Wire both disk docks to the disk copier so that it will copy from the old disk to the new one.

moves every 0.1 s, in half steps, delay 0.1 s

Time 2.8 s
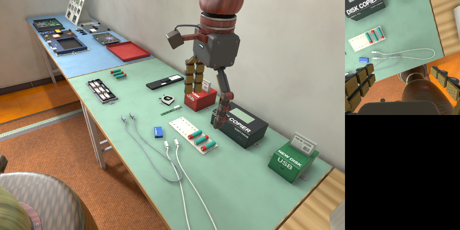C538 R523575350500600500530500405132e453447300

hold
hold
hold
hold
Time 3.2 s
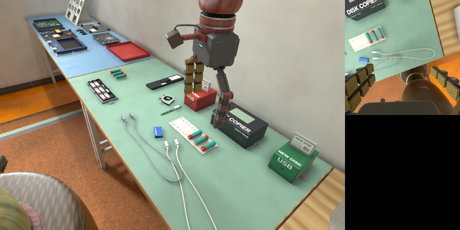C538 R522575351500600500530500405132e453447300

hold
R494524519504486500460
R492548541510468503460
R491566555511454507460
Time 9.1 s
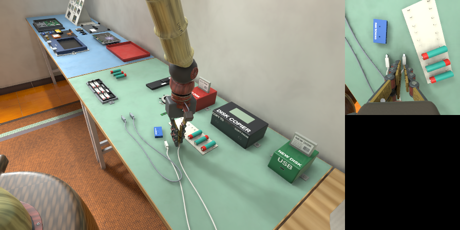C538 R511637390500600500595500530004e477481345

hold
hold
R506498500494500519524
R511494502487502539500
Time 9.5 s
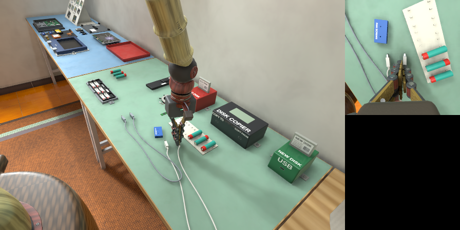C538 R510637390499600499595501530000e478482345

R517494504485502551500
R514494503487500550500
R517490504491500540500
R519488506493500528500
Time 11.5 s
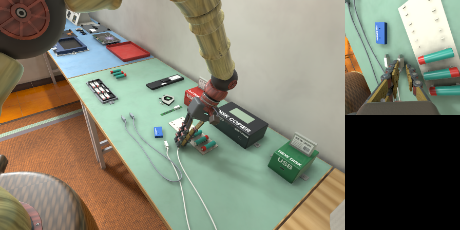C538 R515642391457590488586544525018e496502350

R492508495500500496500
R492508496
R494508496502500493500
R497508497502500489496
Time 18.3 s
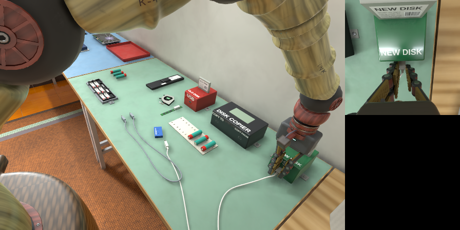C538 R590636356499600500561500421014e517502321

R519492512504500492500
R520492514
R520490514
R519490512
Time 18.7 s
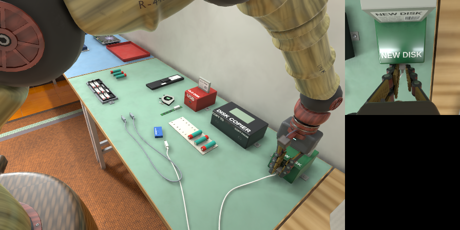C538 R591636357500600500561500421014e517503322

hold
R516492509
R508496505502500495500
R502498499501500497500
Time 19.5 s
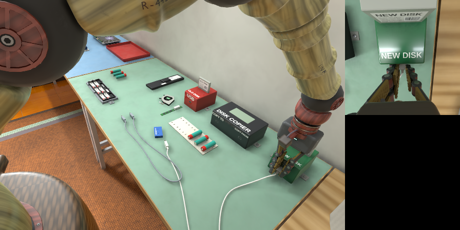C538 R591636357499600500561501421014e517503321

R494502496498500501510
R494502496498500501507
hold
hold
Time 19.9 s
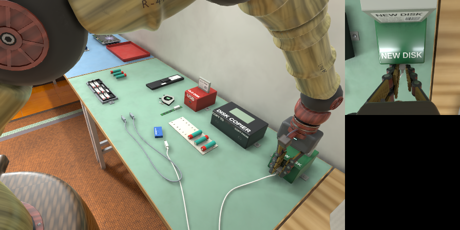C538 R591636356499600499561500421016e517503322

hold
hold
hold
hold
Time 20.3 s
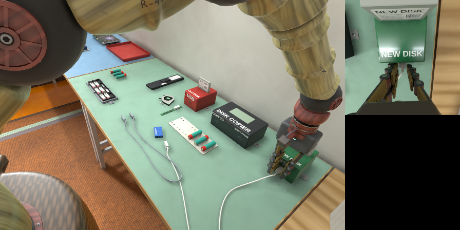C538 R591636356499600499561500421022e517503322

R499496498
R497490497
R484476491
R464458484500500500503
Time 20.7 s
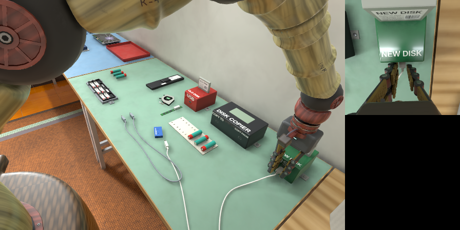C538 R590634356499600499561500421022e515500321

R438446487503492503500
R409446502507478506500
R390458520510464509500
R384472537511456513500
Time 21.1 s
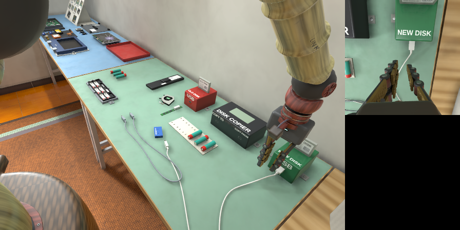C538 R573623356496600503571505430025e505486319

R383486548511450517500
R384496556511446519500
R383500559510442520500
R385500558510440522500
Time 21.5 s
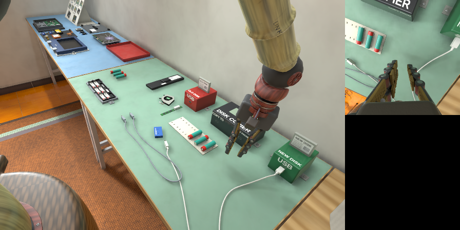C538 R549621367483598506591518462025e497481323

R385502558507442523500
R385504558505442524500
R385508558502444523500
R387516557501448521500
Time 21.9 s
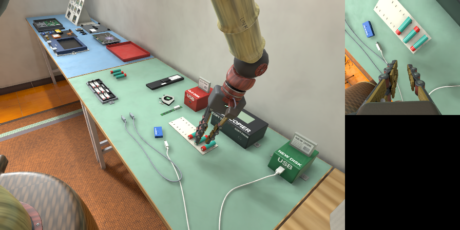C538 R525621379467594498594533501025e492483333

R396528552501454519500
R414542543499462515500
R440552529500474511500
R467554514500486506500
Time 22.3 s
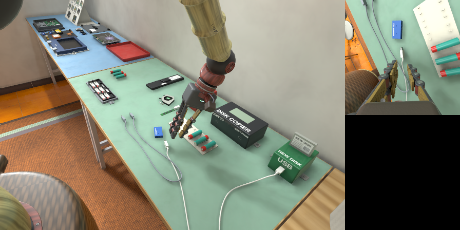C538 R508629388459590487587543526025e488490345

R486540503
R496520500
hold
hold
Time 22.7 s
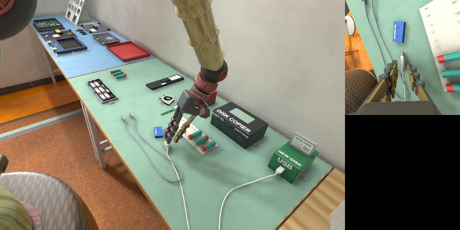C538 R506634389458590486586544528025e489494348

hold
R494516496500500500493
R489530493
R489534493
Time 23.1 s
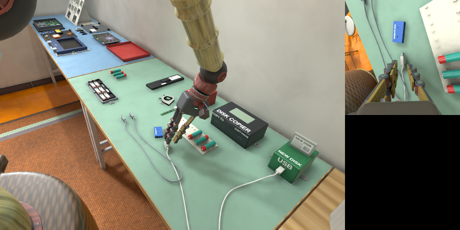C538 R505637389458590486585544527025e490495348

R497526497
R499522496
R499518496
R497510497
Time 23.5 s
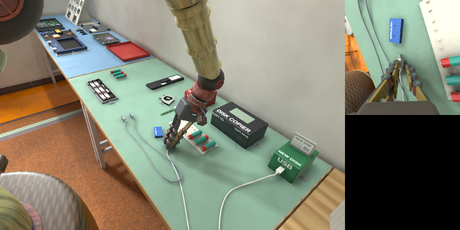C538 R505641388458590486585544527018e491498350

R494508496
R492506496
R490506495
R490508495
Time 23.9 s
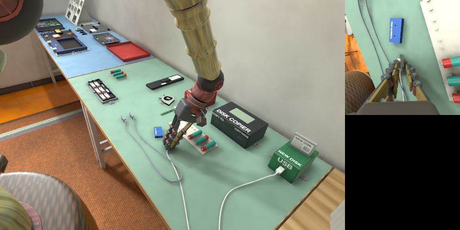C538 R504642388458590486585544528018e490498350

R492508495501500497500
R494508496
R494508496500500496500
R495508498501500491500
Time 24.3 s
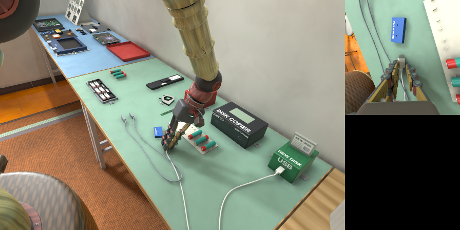C538 R502642388458590487586544528018e490497349

R497506497504500488496
R499504496503502486500
R497502497503502486500
R497502497505500485500
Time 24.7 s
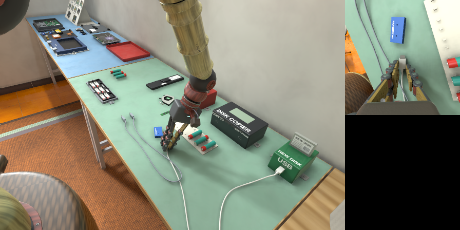C538 R502643387466594489589535528017e486494349

R497502497505498485500
R497502497504500483500
R497502497504500483500
R499502496504500483500
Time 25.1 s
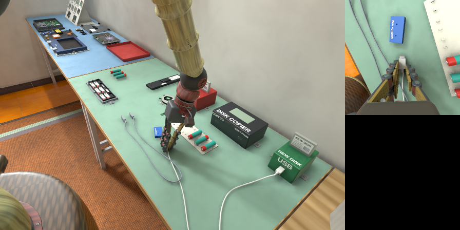C538 R501643387477597493593524529016e482489347

R499502498504500483500
R497504497505500485500
R497504497505500485500
R497504497505500485500
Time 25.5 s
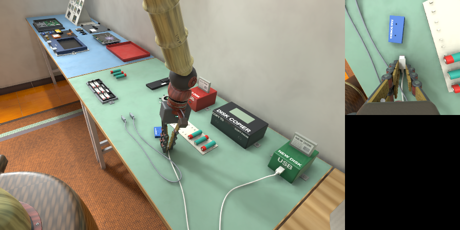C538 R501643387488599496595512530016e477486346

R497506499503500486500
R497506499504500488500
R499508498503500490500
R499506496502500493500
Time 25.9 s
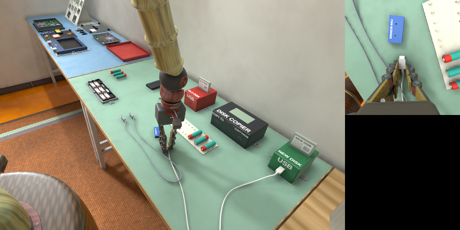C538 R501644387497600499595503530016e474484346

R499506498500500496492
R499506498501500497492
R499506498501498497492
hold
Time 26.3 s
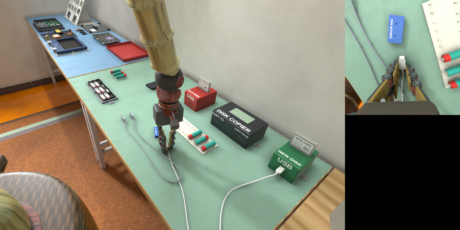C538 R501644387500600500595500530015e473484346

R499504498500500500500
hold
R499502498
R499494498
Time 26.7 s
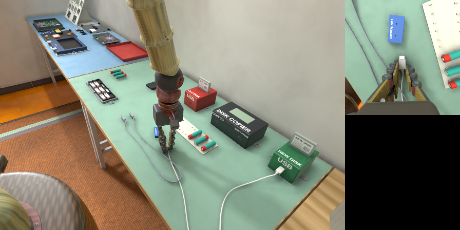C538 R501644387500600500595500530014e473484346

R499484498
R499470498
R499464496
R499472498
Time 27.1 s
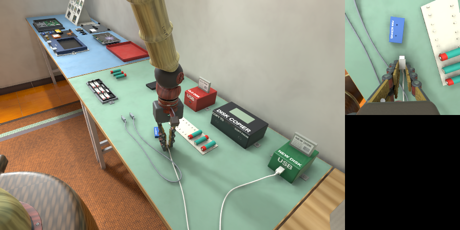C538 R501638387500600500595500531014e471480344

hold
hold
hold
R512474504500508500500
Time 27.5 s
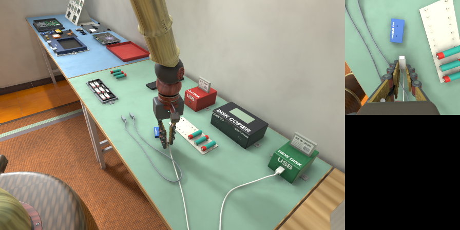C538 R501637387500600500595500530014e471479343

R526448514500518500500
R543434523500534500500
R550442526500548500500
R556456530500556500500
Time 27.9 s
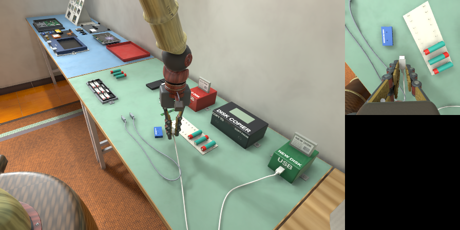C538 R509626391500600500600500508014e471475340

R559470531500558500500
R558486530497558499500
R559494531499558498500
R559504531500556500500
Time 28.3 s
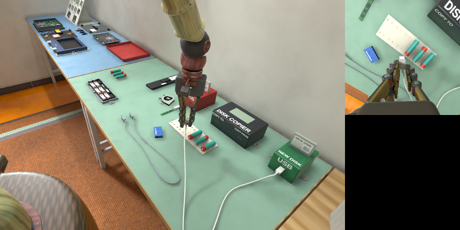C538 R521621398499600499594500467014e476478342

R559510533500556500500
R558524534500558500500
R558538534501556497500
R552552532501546497500
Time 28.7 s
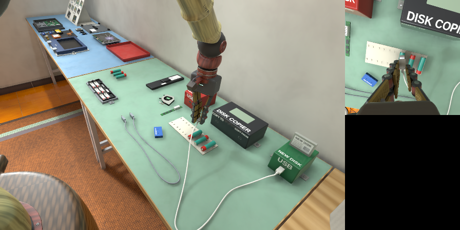C538 R533626406498600498573500432014e484488347

R545558528501534497500
R538546527502520499500
R533528524
R518512515
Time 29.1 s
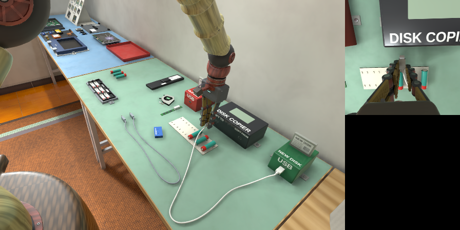C538 R542635412498600499561500420014e491500352

hold
hold
R499498496
hold
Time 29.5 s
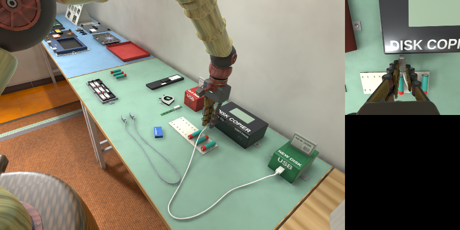C538 R543636413499600499561500421014e491500352

hold
R502502499
R504500500
R505500502
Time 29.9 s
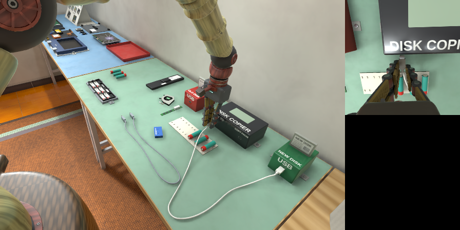C538 R544636413499600499561500421014e491501353

R508500504
R508500505
R508500505
R506500504
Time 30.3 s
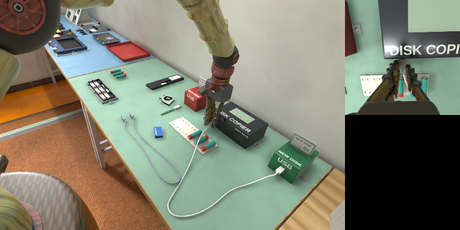C538 R545636415498600499561500421014e492502353

R506498504501500497500
R508498505
R512496508503500497500
R514494510505500496500
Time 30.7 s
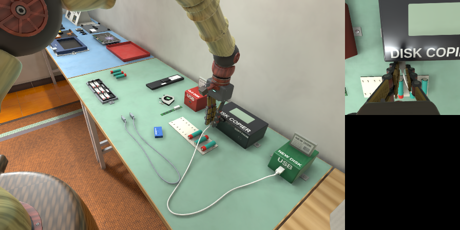C538 R546636415499600499561500421014e493503354

R517492511
R515492511504500494500
R517490511
R518490513
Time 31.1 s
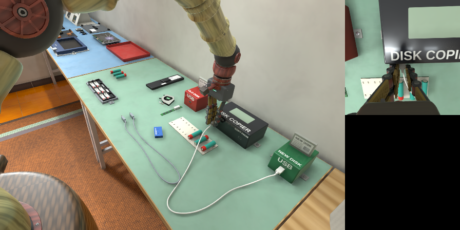C538 R547636416500600499561500421014e493504354

hold
R514492510505502496500
R508494505503502497500
R502498499502500499500
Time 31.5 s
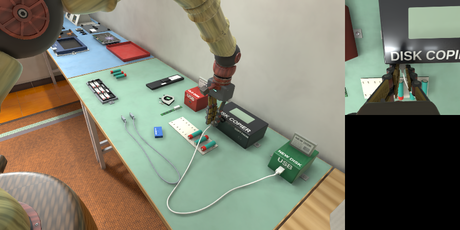C538 R547636416499600499561500421014e493504354

R496502495500500500500
R493502494
Re503496507
hold
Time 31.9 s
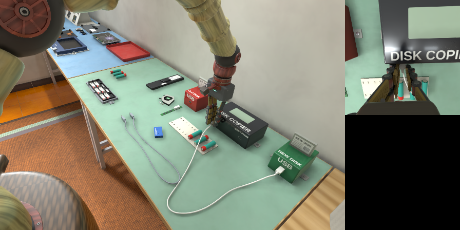C538 R547636416499600499561500421014e493503354

hold
R495502493498500501510
R495502493498500501507
hold
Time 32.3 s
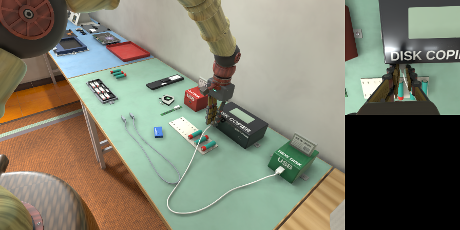C538 R547636416499600499561500421014e493503354

hold
hold
hold
hold
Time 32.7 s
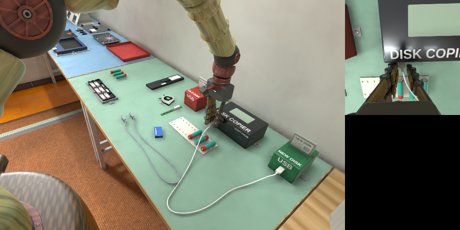C538 R546636415499600499561500421022e493503354

hold
R497498499
R497492497
R493484494
R478468487
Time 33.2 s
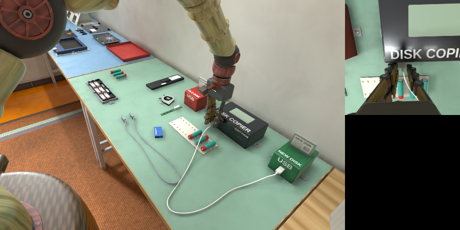C538 R546635415499600498561500421022e492502353

R457454482501498502500
R427446487504482505500
R405452497507464508500
R397464511510452509500
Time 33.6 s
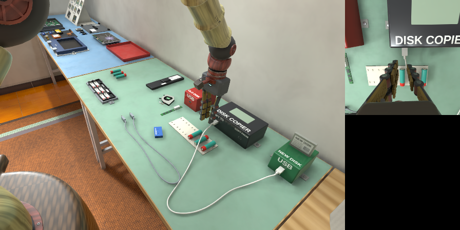C538 R535626413497600500567502426022e484489349

R400478518511446513500
R405488525510444515500
R409496525508444516500
R412500527506444517500
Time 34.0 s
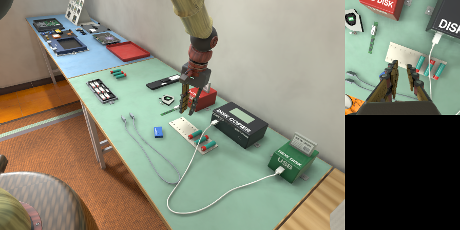C538 R515621417488599505589513457022e477485350

R414500528504442518500
R415500530504442518500
R417502529503444518500
R414504528501444519500
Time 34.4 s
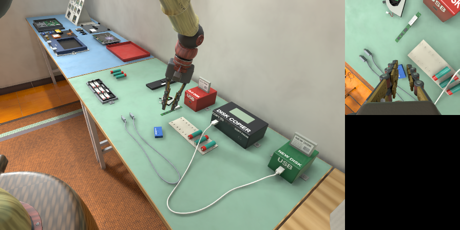C538 R497621423475597500597525496022e473488356

R412506528499444520500
R409512530498444518500
R409520532497446516500
R416534527495454515500
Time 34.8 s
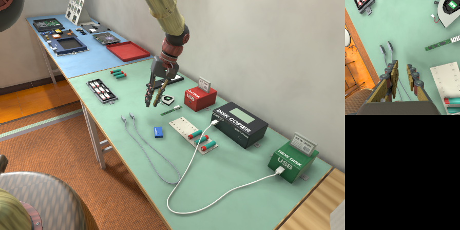C538 R479623429466593486587537534022e467496366

R430546520496462512500
R459550511498476507500
R480546503500490504500
R495528498501498502500
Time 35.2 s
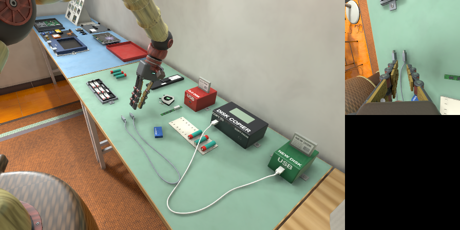C538 R467632433464590474574544552022e463507374

R499512496
hold
R499500498
R497502499500500500496
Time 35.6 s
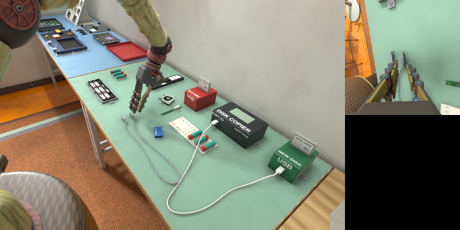C538 R467634433464590475573544552022e464508374

R494514496
R488526492
R491532493
R496528495
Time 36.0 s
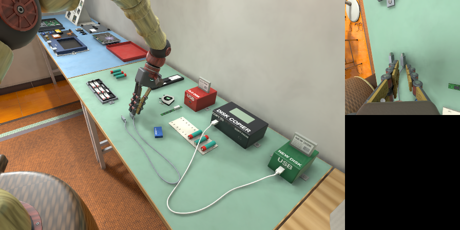C538 R466638433464590474573544552018e463510375

R499524498
R499518496
R497510497
R493508494
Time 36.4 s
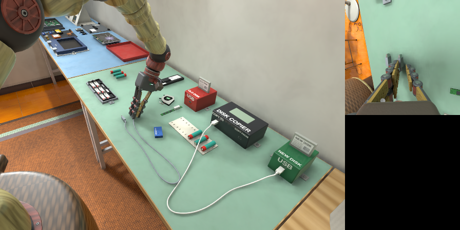C538 R466641433464590474573545552018e464512376

R493506494
R491506493
R493508492501502497500
R493508494
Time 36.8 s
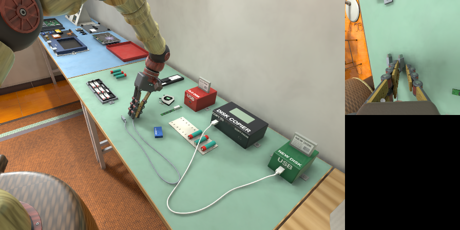C538 R465642432464590475573544552018e463511376

R493508494500500496500
R493508494502500495500
R496508495504500494500
R499506496507500491496
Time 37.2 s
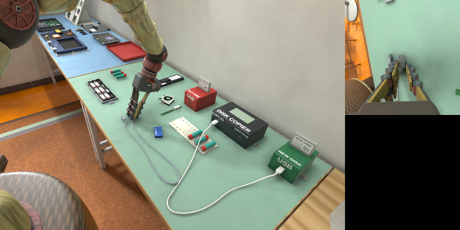C538 R463642431465591476574542552018e462509375

R499506496508500488500
R497508497508500486500
R499508498508500486500
R497504497510500486500
